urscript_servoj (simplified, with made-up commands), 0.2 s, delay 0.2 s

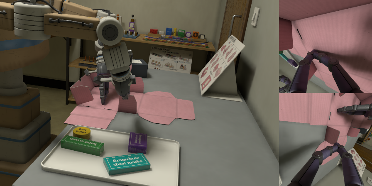R joints 92 22 -91 40 -70 38 16, 547 -172 863, 6 65 -76, -17 75 64, 0, tips 0 26 136, 0 33 156. L joints 82 11 -90 91 -56 -18 69, 435 -28 788, 24 -46 -85, 10 89 -45, 0, tips 0 -26 136, 0 -33 156. Torso joints 406. Base. Camera 708 -1078 1212, -12 93 -33, 98 17 10
right: servoj([1.6093, 0.3894, -1.5913, 0.7016, -1.2156, 0.6562, 0.2775])
right: rq_move(255)
right: set_thumb([0.000, 0.026, 0.136])
right: set_index([0.000, 0.033, 0.156])
left: servoj([1.4291, 0.1926, -1.5727, 1.5822, -0.9834, -0.3209, 1.2037])
left: rq_move(255)
left: set_thumb([0.000, -0.026, 0.136])
left: set_index([0.000, -0.033, 0.156])
set_torso([0.406])
set_base([0.000, 0.000, 0.0000])

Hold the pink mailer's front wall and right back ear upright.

right: servoj([1.5955, 0.3596, -1.6322, 0.5843, -1.2260, 0.8651, 0.9724])
right: set_thumb([0.000, 0.031, 0.132])
right: set_index([0.000, 0.021, 0.155])
left: servoj([1.4273, 0.1696, -1.5885, 1.5540, -0.9990, -0.3244, 1.2046])
left: set_thumb([0.000, -0.032, 0.131])
left: set_index([0.000, -0.004, 0.151])
